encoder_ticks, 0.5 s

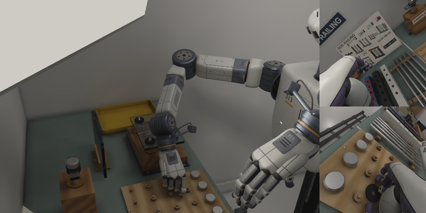R joints 92 39 -108 99 116 -43 -47, 500 -67 805, 0 0 -100, -2 100 0, 30, tips 16 16 107, 16 78 107, 6 44 74, -10 40 65, -21 39 59. L joints 106 68 -61 116 87 -101 46, 460 306 1137, 0 0 -100, -100 0 0, 96, tips 15 12 123, 21 -106 124, 4 -106 125, -13 -107 122, -28 -104 102. Torso joints 594. Base. Camera 798 692 1596, -26 -83 -50, -96 30 0
3089,2493,815,3172,3364,1558,1519,30,16,16,107,16,78,107,6,44,74,-10,40,65,-21,39,59,3251,2819,1350,3370,3035,895,2573,96,15,12,123,21,-106,124,4,-106,125,-13,-107,122,-28,-104,102,594,0,0,2048

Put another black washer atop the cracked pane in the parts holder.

3188,2530,810,3226,3364,1545,1644,30,15,15,107,16,78,107,6,44,74,-10,40,66,-21,39,59,3251,2819,1350,3370,3035,895,2573,96,15,12,123,21,-106,124,4,-106,125,-13,-107,122,-28,-104,102,594,0,0,2048
